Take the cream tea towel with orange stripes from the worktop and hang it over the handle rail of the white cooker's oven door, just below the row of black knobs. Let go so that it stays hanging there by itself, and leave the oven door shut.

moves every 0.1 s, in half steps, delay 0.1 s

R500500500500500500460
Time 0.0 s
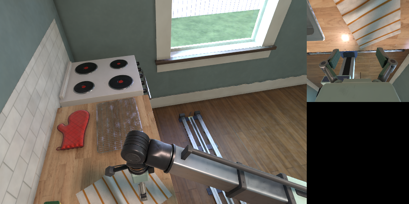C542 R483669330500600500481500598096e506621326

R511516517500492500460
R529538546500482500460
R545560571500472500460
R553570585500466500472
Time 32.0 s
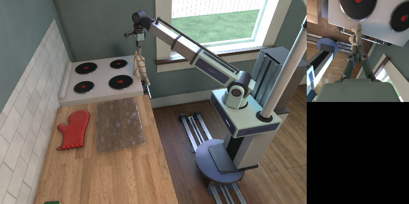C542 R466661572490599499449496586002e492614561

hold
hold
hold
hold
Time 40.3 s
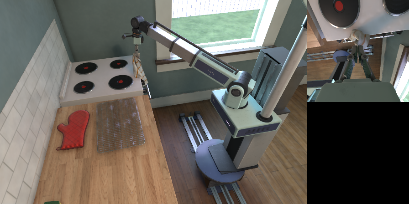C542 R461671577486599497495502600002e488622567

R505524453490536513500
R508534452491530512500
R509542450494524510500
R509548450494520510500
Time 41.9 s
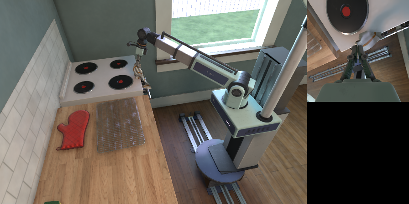C542 R464682561474596495526512596002e500635552

R499478502492542493500
R499476502490542492500
R500476500490542492500
R501480503490542492500
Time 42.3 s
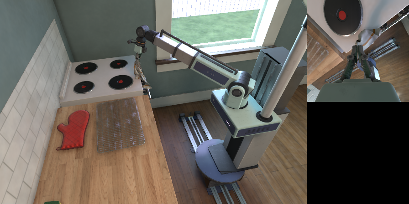C542 R464679561477597496548515586002e498632552

R501484503492542493500
R501490503492544493500
R499494502494544493500
R500496500494544493500
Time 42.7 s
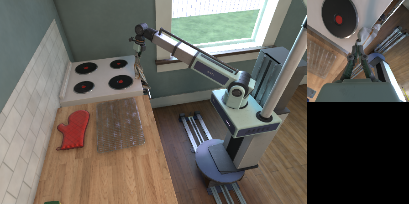C542 R464676562480598497568516571002e496629552

R500496500494542493500
R499496502493542495500
R499496502493544495500
R501498503493544495500
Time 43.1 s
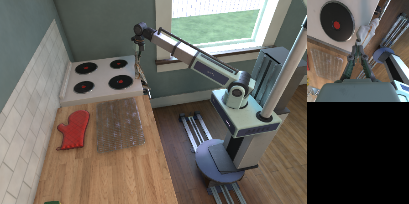C542 R464676562483599498584516552002e494628552

R501498503493544495500
R501498503493542495500
R499496502493540495500
R500498500495530496500
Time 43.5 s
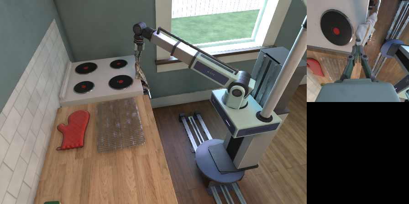C542 R464675562485599498595515529002e493627552

hold
hold
hold
hold
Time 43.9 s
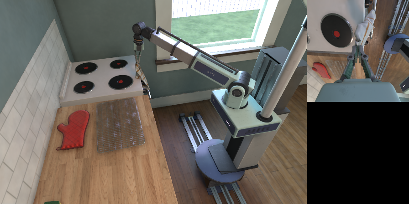C542 R464675562486599498597514519002e493627553

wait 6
R495500524498512499500
R493502547497522497500
R487504566495532496500
R488506570495534496500
R487510572497534497500
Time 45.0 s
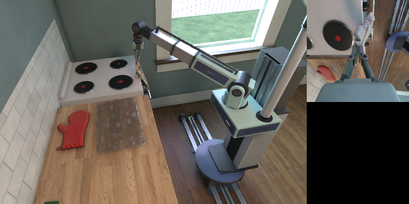C542 R463675568487599498599513509002e491627558

R487518572499530497500
R485526571499526497500
R487532572499522497500
R487536572499518497500
